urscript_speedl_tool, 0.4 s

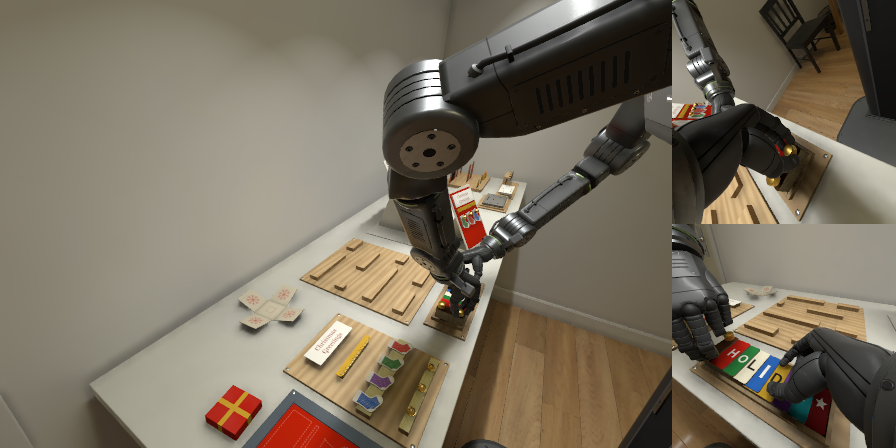R 323 462 644, -28 77 -58, -91 -2 41, 15, tips 14 20 104, 13 59 105, 5 36 62, -8 34 55, -17 33 50. L 281 448 537, 3 100 1, -86 3 -50, 13, tips 14 -24 104, 21 -49 105, 5 -50 106, -8 -34 49, -18 -34 45. Base. Camera 1296, 1 42 91, 100 -2 0

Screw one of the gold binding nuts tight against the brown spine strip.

speedl(in_tool([0.000, 0.000, 0.000, 0.00, 0.00, 0.00]), a=5) # right
rq_move(195) # right
set_thumb([0.000, 0.000, 0.000]) # right
set_index([0.000, 0.000, 0.000]) # right
set_middle([0.000, 0.000, 0.000]) # right
set_ring([0.000, 0.000, 0.000]) # right
set_little([0.000, 0.000, 0.000]) # right
speedl(in_tool([-0.002, -0.003, -0.001, 0.01, -0.08, -2.20]), a=5) # left
rq_move(202) # left
set_thumb([-0.002, -0.001, 0.003]) # left
set_index([-0.001, -0.002, 0.002]) # left
set_middle([0.000, -0.002, 0.001]) # left
set_ring([0.000, 0.000, 0.009]) # left
set_little([0.001, 0.003, 0.007]) # left
set_base([0.000, 0.000, 0.000])
